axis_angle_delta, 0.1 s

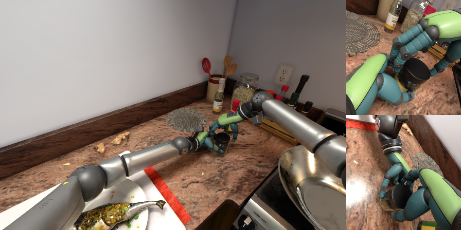R 678 -147 998, -1 0 -100, 22 98 0, 75, tips 14 1 124, 24 92 125, 6 92 126, -10 40 66, -21 39 59. L 680 -142 946, -1 -88 -47, -100 0 1, 54, tips 15 -11 125, 24 -79 126, 6 -80 126, -10 -43 55, -22 -42 50. Camera 138 11 1470, 82 10 -56, 12 -99 0

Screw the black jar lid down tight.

right position: 0.0 -0.1 0.0; rotation: -0.43 -0.08 0.90 0.9; gripper: 7.6; thumb: 0.0 0.0 0.0; index: 0.0 0.0 0.0; middle: 0.0 0.0 0.0; ring: 0.0 0.0 0.0; little: 0.1 0.0 0.0
left position: 0.0 0.0 0.0; rotation: -0.87 0.49 -0.07 0.1; gripper: 3.9; thumb: 0.4 -4.9 -1.6; index: -0.2 2.7 -0.7; middle: 0.0 2.7 -0.8; ring: 0.0 0.1 0.0; little: 0.1 0.0 0.0
